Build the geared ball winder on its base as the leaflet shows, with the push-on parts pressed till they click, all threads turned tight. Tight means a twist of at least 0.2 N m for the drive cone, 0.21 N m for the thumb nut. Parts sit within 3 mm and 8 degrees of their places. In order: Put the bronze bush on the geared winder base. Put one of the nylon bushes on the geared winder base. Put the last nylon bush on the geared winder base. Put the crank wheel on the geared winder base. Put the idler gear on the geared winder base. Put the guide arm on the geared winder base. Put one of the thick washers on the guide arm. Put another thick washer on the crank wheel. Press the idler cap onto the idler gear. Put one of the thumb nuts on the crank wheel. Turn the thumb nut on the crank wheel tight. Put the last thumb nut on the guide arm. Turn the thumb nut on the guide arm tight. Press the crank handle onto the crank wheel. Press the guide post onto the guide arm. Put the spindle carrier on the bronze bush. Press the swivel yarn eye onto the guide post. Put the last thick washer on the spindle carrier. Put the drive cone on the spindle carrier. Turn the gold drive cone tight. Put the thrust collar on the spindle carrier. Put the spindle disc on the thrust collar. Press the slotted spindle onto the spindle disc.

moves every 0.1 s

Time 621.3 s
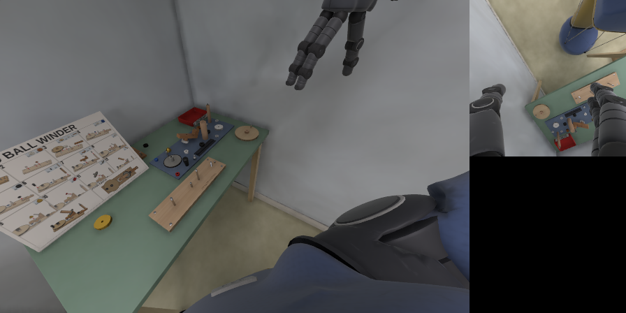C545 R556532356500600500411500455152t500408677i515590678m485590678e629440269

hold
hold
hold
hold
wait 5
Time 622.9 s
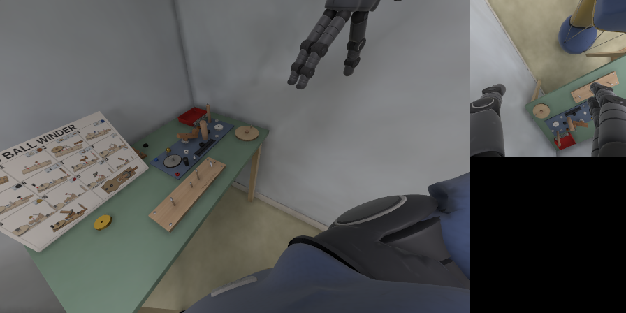C545 R557532356498600501411498455152t500408677i515590678m485590678e631441268

R505498499501499502500
R505498499501499502500
R506498500501499503500
R507498500501499503500
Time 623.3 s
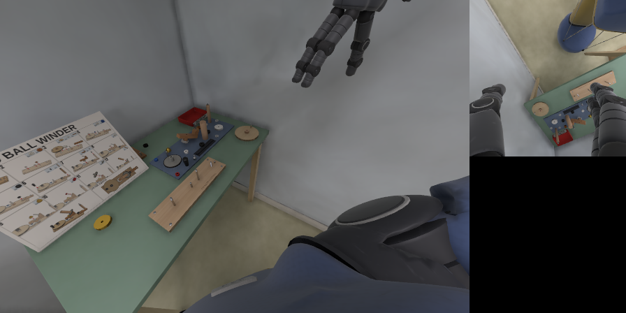C545 R560531357494600502412495454152t500408677i515590678m485590678e635444266

R508498500501499503500
R509498500501499504500
R510498500501499505500
R510499500501499505500
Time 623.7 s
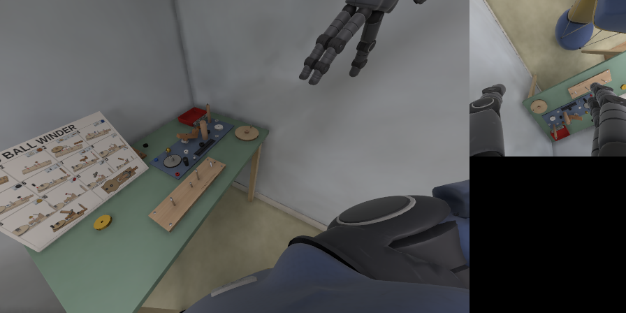C545 R564531357487599503413490452152t500408677i515590678m485590678e642450264

R510500500501498504500
R510500501501498504500
R511500501502498505500
R511501501502498506500
